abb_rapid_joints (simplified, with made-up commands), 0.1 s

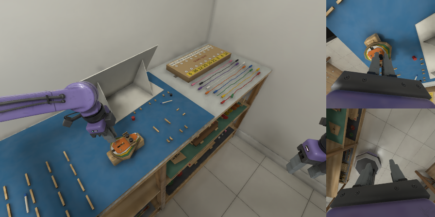R joints 146 104 45 128 39 133 -10, 357 -401 146, 0 0 -100, -17 -99 0, 50. L joints 129 57 46 117 -48 -77 -15, 452 216 122, 2 -17 -99, 99 11 0, 13. Torso joints 727. Base. Camera 130 4 624, 69 4 -72, 6 -100 0
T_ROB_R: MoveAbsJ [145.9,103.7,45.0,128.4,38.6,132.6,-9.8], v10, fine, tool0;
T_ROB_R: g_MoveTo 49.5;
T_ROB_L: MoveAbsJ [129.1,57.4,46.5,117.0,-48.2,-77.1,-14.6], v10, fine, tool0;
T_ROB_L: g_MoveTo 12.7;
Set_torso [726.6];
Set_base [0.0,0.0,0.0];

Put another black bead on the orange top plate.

T_ROB_L: MoveAbsJ [129.0,57.1,46.7,117.3,-47.9,-76.7,-14.8], v50, fine, tool0;
T_ROB_L: g_MoveTo 0.0;
